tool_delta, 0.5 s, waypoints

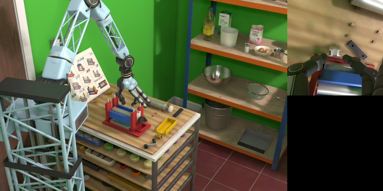R -95 1252 2032, 5 100 -3, 92 -5 -39, 38, tips 0 -32 176, 30 123 158, 0 29 178, -30 124 157. Base. Camera 1347, 0 51 86, 100 0 0

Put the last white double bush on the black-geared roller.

R500500534501501500501t500500500i500502498m500500500r500500500 B500500500
